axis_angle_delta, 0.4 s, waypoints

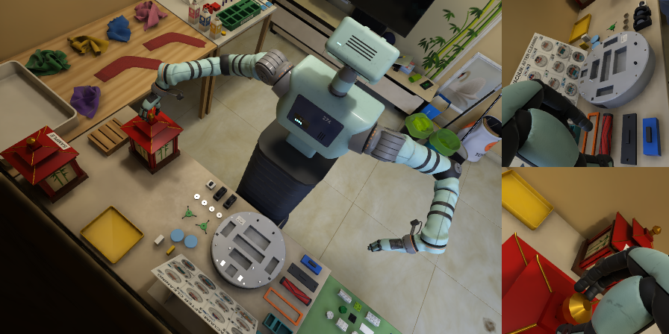R 309 -551 292, -1 -1 -100, 98 -17 -1, 35, tips 13 15 104, 20 63 105, 6 63 105. L 171 465 335, 0 -1 -100, -64 77 -1, 18, tips 13 -18 104, 13 -60 106, 5 -37 63. Base. Camera 821 82 1320, -51 -15 -85, -59 77 22

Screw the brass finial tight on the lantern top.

right position: 0.1 -0.1 0.0; rotation: 0.01 0.00 1.00 49.4; gripper: 3.5; thumb: 0.0 0.0 0.0; index: 0.0 0.0 0.0; middle: 0.0 0.0 0.0
left position: 0.0 0.0 0.0; rotation: -0.09 0.99 0.05 0.1; thumb: 0.0 0.0 0.0; index: 0.0 -0.1 0.0; middle: 0.0 0.0 0.0
base: 0.0 0.0 0.0
